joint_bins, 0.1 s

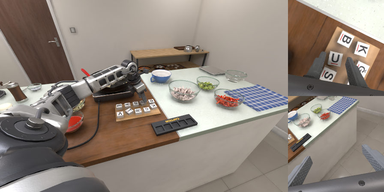R joints 1 76 70 142 -67 93 33, 277 -279 347, 75 33 -57, 38 -92 -4, 110. L joints 45 65 -35 84 -105 81 -10, 508 445 55, 32 -11 -94, -32 -95 0, 44. Torso joints 436. Base. Head 43 33. Camera 105 61 430, 62 57 -54, 68 -73 0

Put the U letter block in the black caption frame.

128 128 128 128 128 128 128 255 126 128 127 127 128 125 128 103 128 128 128 128 128 128
